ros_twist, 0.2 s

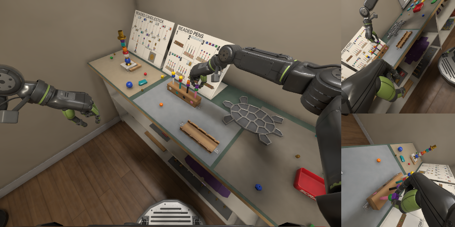R 650 -130 129, 20 -10 -97, 43 90 0, 5, tips 16 32 125, 16 60 126, 6 44 68, -10 42 60, -21 40 55. L 383 280 179, 0 0 -100, -35 94 0, 14, tips 15 -27 124, 15 -67 126, 6 -44 74, -10 -40 66, -22 -39 60. Base. Head 0 50. Camera 100 1 567, 64 0 -77, 0 -100 0

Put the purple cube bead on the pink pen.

right_twist: {linear: {x: 0.001, y: 0.000, z: -0.002}, angular: {x: 0.02, y: 0.00, z: -0.07}}
right_gripper: {position: 0.004}
right_thumb: {thumb_x: 0.002, thumb_y: -0.020, thumb_z: 0.005}
right_index: {index_x: -0.002, index_y: 0.024, index_z: 0.006}
right_middle: {middle_x: 0.000, middle_y: 0.000, middle_z: 0.000}
right_ring: {ring_x: 0.000, ring_y: 0.000, ring_z: 0.000}
right_little: {little_x: 0.000, little_y: 0.000, little_z: 0.000}
left_twist: {linear: {x: 0.000, y: 0.000, z: 0.000}, angular: {x: 0.00, y: 0.00, z: 0.00}}
left_gripper: {position: 0.013}
left_thumb: {thumb_x: 0.000, thumb_y: 0.000, thumb_z: 0.000}
left_index: {index_x: 0.000, index_y: 0.000, index_z: 0.000}
left_middle: {middle_x: 0.000, middle_y: 0.000, middle_z: 0.000}
left_ring: {ring_x: 0.000, ring_y: 0.000, ring_z: 0.000}
left_little: {little_x: 0.000, little_y: 0.000, little_z: 0.000}
cmd_vel: {linear: {x: 0.000, y: 0.000}, angular: {z: 0.00}}
head: {pan: 0.00, tilt: 0.00}
